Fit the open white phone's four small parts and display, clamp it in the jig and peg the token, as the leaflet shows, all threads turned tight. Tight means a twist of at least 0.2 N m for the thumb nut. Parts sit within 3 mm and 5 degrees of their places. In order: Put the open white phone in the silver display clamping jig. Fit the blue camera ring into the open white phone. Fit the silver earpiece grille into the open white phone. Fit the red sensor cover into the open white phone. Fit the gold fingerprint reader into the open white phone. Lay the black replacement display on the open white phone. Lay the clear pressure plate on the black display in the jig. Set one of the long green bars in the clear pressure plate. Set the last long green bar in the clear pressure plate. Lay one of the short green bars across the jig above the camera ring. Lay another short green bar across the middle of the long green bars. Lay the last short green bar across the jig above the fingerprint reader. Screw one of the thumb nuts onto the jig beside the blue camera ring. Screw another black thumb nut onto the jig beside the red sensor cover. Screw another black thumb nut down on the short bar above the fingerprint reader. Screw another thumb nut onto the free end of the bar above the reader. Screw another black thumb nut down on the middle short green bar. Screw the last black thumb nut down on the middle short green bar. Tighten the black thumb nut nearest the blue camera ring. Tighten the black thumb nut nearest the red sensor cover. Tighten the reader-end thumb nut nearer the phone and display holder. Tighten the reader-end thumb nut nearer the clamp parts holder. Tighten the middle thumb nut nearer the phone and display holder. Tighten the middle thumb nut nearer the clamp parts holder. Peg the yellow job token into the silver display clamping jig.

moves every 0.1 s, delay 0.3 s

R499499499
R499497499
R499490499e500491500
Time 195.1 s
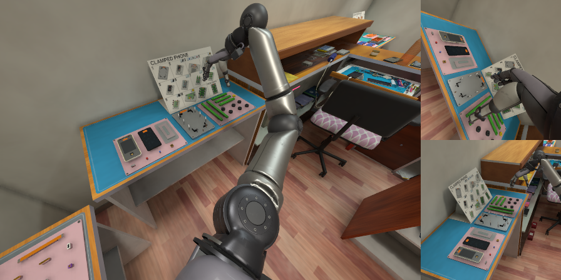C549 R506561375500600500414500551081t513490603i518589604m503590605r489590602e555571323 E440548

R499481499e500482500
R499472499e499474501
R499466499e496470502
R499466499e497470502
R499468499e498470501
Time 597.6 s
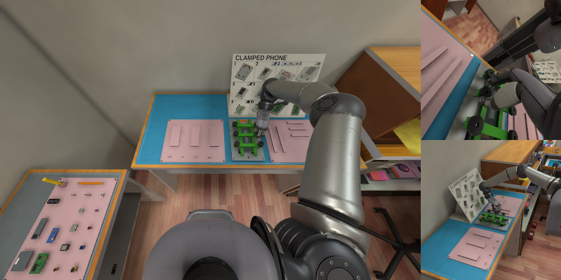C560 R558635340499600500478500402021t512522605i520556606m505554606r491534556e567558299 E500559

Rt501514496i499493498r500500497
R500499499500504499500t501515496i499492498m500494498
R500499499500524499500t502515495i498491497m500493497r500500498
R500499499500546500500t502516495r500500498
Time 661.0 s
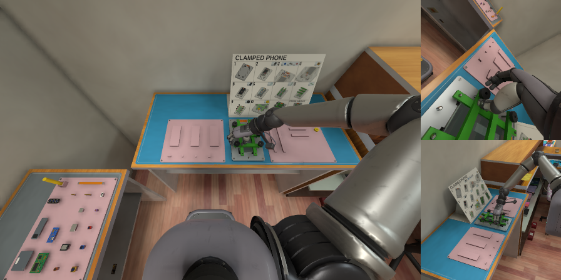C560 R531634326500600500400500508032t513517604i520561605m505562605r492534553e585541281 E500559

R539499500500479500500
R541500500500478499500
R541499500500478499500
R539500499500478499500
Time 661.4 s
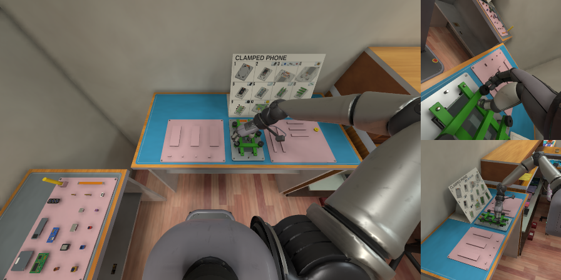C560 R538632326499600500401499484031t512517605i520561605m505561605r492534555e588544280 E500559

R537500499499479500500
R529503499500479500500
R518508499500479500500
R507511500500479499500
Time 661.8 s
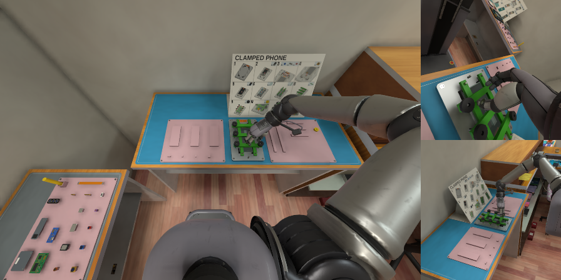C560 R551632326500600501408500461031t512517605i520561605m505561605r492534555e589547280 E500559

R501511500500481499500
R499509500500486499500t500509500i500492500m500492500
Rt500505499i500498500m500498500
Rt501515496i499493498m500494498r500500498
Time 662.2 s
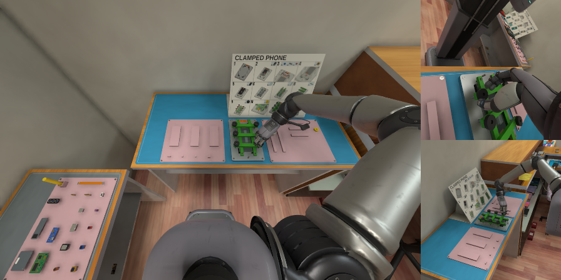C560 R557634326499600500420500440031t512517605i520561605m505561605r492534555e587550284 E500559

R499500499500499500500t500500499i500494500m500499500r500501500
Ri500499500m500500501
Rt501511498i500496499m500495499r500500499
R499499499500507500500t503523493i499491497m499490496r500500498
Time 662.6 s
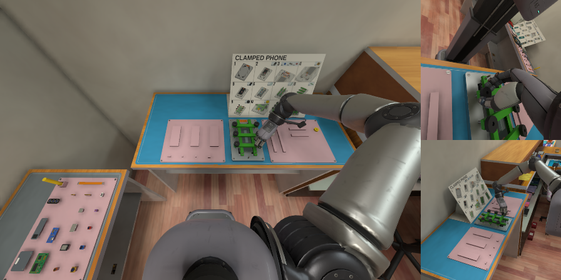C560 R558636326500600500426500433020t512523604i520556605m505557605r492534554e586551285 E500559

R500499499500521500500t502518495i499494498m500493497
R499499498500535500500t502518494i499493498m500493497r500500498
R499499498500543500500t504519493i498491497m500492496r500500498
R498499499500538500500t506522492i498490497m499489496r500500498
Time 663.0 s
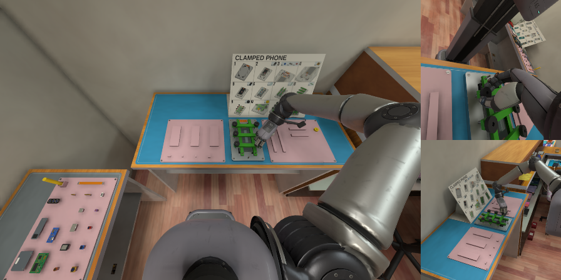C560 R558636326500600500421500438018t511524604i520555605m505555605r492534553e587551284 E500559

R498499499500525500500t508525490i498489496m499488495r500500498
Rt509527488i498489496m499486494r500500498
Rr500500498
Rt507528488i498488496m499483493r500501498
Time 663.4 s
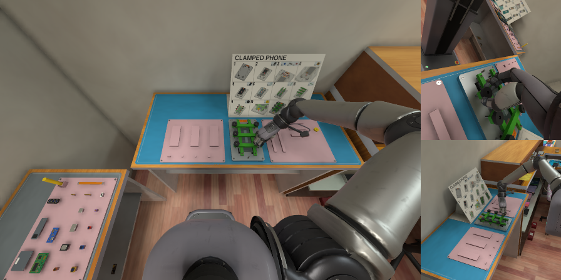C559 R557636326500600500404500472018t508525604i520553605m505556605r492534551e592549277 E500559

Rr500501498
R498498501500503500500
R499499502501521500500
R499499502501538500500t507529487m500484493r500501499
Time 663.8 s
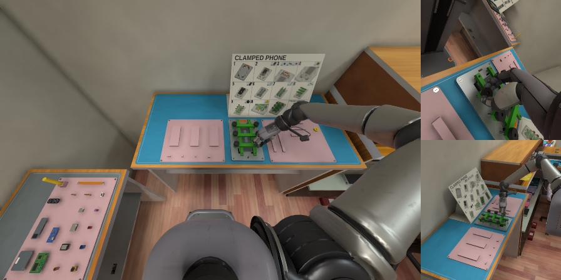C559 R557636326500600500402500479016t511526604i520552604m505556605r492535549e593549276 E500559

R499498502501537500500
R499498502500524500500
R499499502
hold
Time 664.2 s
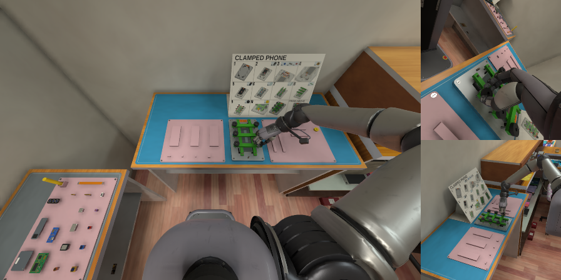C559 R558636326500600500400500502016t512526604i520552604m506556605r492536547e596547271 E500559

hold
hold
R499499502501518499500
R499499502501532499500
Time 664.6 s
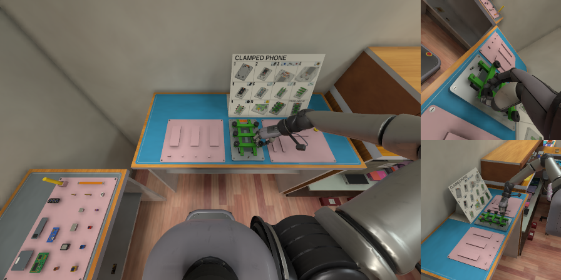C559 R557636326500600500401500516016t511526604i520551604m507556605r492536547e597547270 E500559

R500498502501532500500
Rt509529487
hold
hold
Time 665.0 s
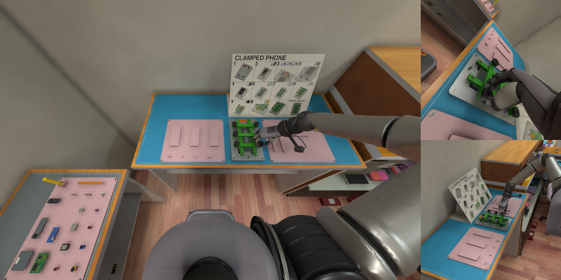C559 R557636326500600500406500535016t510526604i520551604m507556605r492536547e597544266 E500559

Rt511529487m497482492
R501499503500501499500
hold
hold
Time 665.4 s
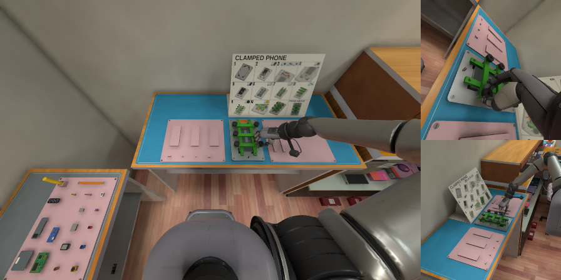C559 R557636325499600500411499546015t510526604i520551604m506557605r492536547e598544265 E500559

hold
Rt504515495i499495498m500491497
R500499503501497499500t499500500i500499500m500499500
R500499503501478499500t500498500i500501500m500501500
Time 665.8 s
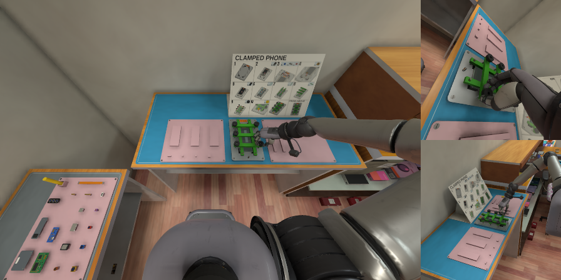C559 R557636325499600499411500546015t513526604i520551604m504557605r492536547e598543266 E500559

R500499503501456499500t500498500i500502500m500502500
R500500502500439500500t500497500i500504500m500504500e489519532
R500499502500435500500t500500501i499501500m501495499r500498508
R499499501500451500500i499501500
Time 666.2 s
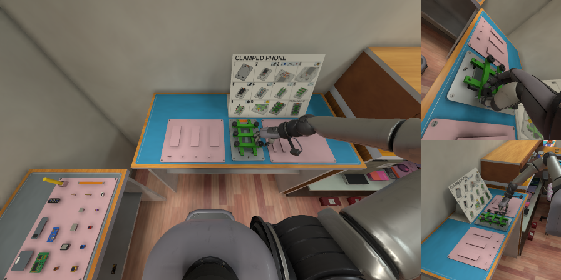C559 R557636326500600500404500529020t513523604i521553605m504558606r492536547e597546268 E500559

R499499500500472500500t500501500i499501500
Rt500507498i499498500m500498499
R500499498t501519494i499492498m500494497r500500499
Rt502527490i499486496m500489495r500500498
